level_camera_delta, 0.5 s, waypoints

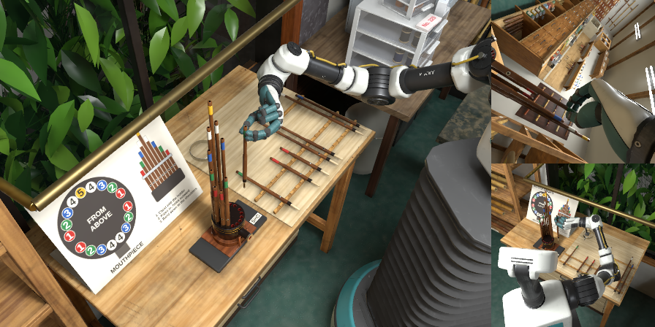R 3 796 776, -73 -2 -68, 68 0 -73, 4, tips 15 38 124, 23 57 125, 6 58 125, -10 43 55, -22 42 51. Base. Camera 1136, 0 76 65, 100 0 0

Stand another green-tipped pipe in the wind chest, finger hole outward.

R484510478499503502496t502514495i499494498m500494497r500500500l500500500 B500500500
